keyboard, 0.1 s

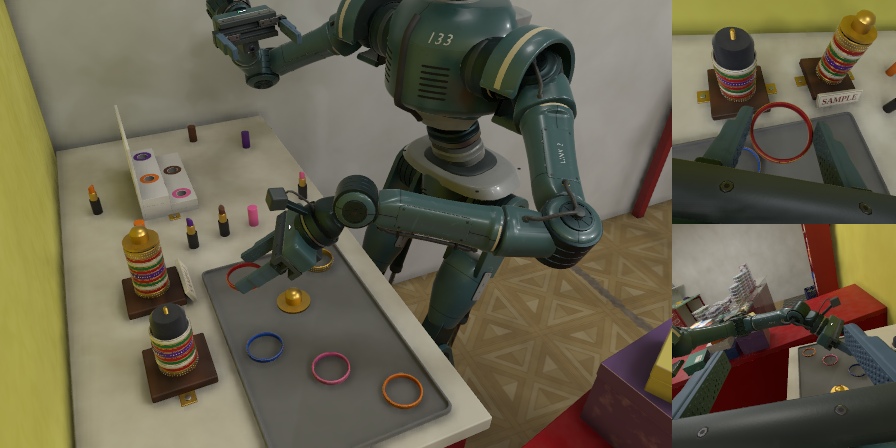R -124 321 982, 47 7 -88, -88 8 -47, 110. L -135 563 655, -79 61 0, -1 -1 100, 58. Base. Camera 703, 0 59 81, 100 0 0

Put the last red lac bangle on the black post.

L> a18 r5 s13 q1 x2
